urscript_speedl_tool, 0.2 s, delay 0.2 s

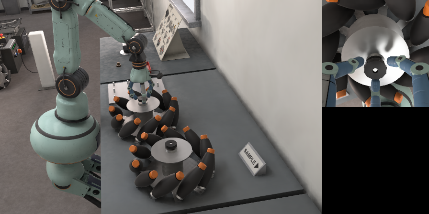R -136 752 1371, -1 100 -1, -75 -1 -66, 48, tips 0 -32 146, 28 16 146, -28 16 146. Base. Camera 895, -4 51 86, 100 7 0

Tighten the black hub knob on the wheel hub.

speedl(in_tool([-0.002, 0.000, 0.000, 0.00, 0.03, -2.03]), a=5)
rq_move(167)
set_thumb([0.000, 0.000, 0.000])
set_index([0.000, 0.000, 0.000])
set_middle([0.000, 0.000, 0.000])
set_base([0.000, 0.000, 0.00])
